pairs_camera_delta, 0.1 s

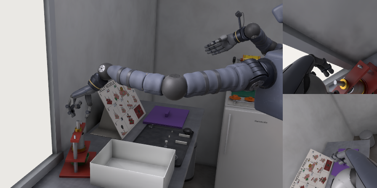R 349 -248 1536, -93 35 4, 5 1 100, 96, tips 15 -12 123, 21 106 124, 4 106 125, -13 107 122, -28 104 102. L -263 88 1267, -10 99 10, 99 11 -10, 40, tips 15 -19 125, 24 -74 125, 7 -74 125, -10 -41 66, -22 -39 59. Base. Camera 711, 4 -95 -30

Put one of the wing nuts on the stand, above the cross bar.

R: position x=+1 y=+0 z=+0 thumb thumb_x=+0 thumb_y=+0 thumb_z=+0 | L: position x=+37 y=-14 z=+13 rotation rx=+4.0 ry=-0.8 rz=+4.6 grip=-9 thumb thumb_x=+0 thumb_y=-4 thumb_z=-1 index index_x=+0 index_y=+3 index_z=+0 middle middle_x=+0 middle_y=+4 middle_z=+0 ring ring_x=+0 ring_y=+0 ring_z=+0 little little_x=+1 little_y=+0 little_z=+0 | base forward=+0 left=+0 turn_left=+0.0
